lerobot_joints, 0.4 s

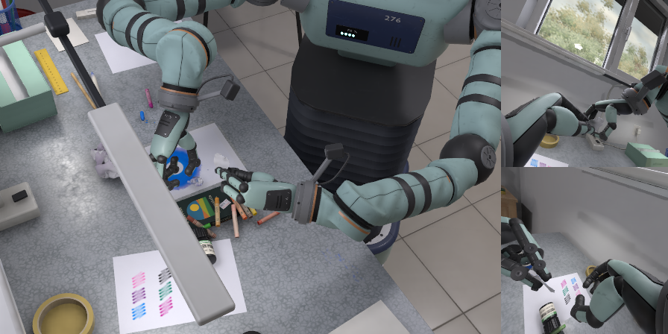R joints 86 70 -39 104 94 -101 113, 650 -225 183, 13 34 -93, 91 -42 -3, 7, tips 15 26 91, 15 54 92, 6 36 62. L joints 90 17 -33 57 135 -52 14, 641 -159 220, -46 -85 -24, -78 52 -34, 0, tips 12 -37 105, 13 -46 106, 5 -38 53. Torso joints 92. Camera 1223 18 963, -62 -15 -77, -28 96 4
{"right_j1.pos": 86.2, "right_j2.pos": 70.2, "right_j3.pos": -39.3, "right_j4.pos": 104.1, "right_j5.pos": 94.4, "right_j6.pos": -101.3, "right_j7.pos": 112.9, "right_grip.pos": 9, "right_thumb_x.pos": 14.8, "right_thumb_y.pos": 25.6, "right_thumb_z.pos": 90.6, "right_index_x.pos": 15.0, "right_index_y.pos": 53.7, "right_index_z.pos": 91.8, "right_middle_x.pos": 5.5, "right_middle_y.pos": 36.4, "right_middle_z.pos": 62.2, "left_j1.pos": 89.5, "left_j2.pos": 17.4, "left_j3.pos": -33.2, "left_j4.pos": 56.9, "left_j5.pos": 135.0, "left_j6.pos": -51.8, "left_j7.pos": 13.9, "left_grip.pos": 0, "left_thumb_x.pos": 12.4, "left_thumb_y.pos": -36.8, "left_thumb_z.pos": 105.2, "left_index_x.pos": 13.4, "left_index_y.pos": -46.2, "left_index_z.pos": 106.3, "left_middle_x.pos": 5.1, "left_middle_y.pos": -38.0, "left_middle_z.pos": 53.0, "t1.pos": 92.3}

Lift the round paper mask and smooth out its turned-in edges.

{"right_j1.pos": 85.4, "right_j2.pos": 70.5, "right_j3.pos": -39.7, "right_j4.pos": 107.8, "right_j5.pos": 89.3, "right_j6.pos": -101.1, "right_j7.pos": 116.5, "right_grip.pos": 8, "right_thumb_x.pos": 14.8, "right_thumb_y.pos": 25.6, "right_thumb_z.pos": 90.6, "right_index_x.pos": 15.0, "right_index_y.pos": 53.8, "right_index_z.pos": 91.7, "right_middle_x.pos": 5.5, "right_middle_y.pos": 36.6, "right_middle_z.pos": 61.6, "left_j1.pos": 89.0, "left_j2.pos": 15.9, "left_j3.pos": -33.2, "left_j4.pos": 51.3, "left_j5.pos": 135.1, "left_j6.pos": -53.1, "left_j7.pos": 13.6, "left_grip.pos": 0, "left_thumb_x.pos": 17.4, "left_thumb_y.pos": -71.5, "left_thumb_z.pos": 85.4, "left_index_x.pos": 21.6, "left_index_y.pos": -10.5, "left_index_z.pos": 84.1, "left_middle_x.pos": 5.1, "left_middle_y.pos": -38.0, "left_middle_z.pos": 52.9, "t1.pos": 92.3}
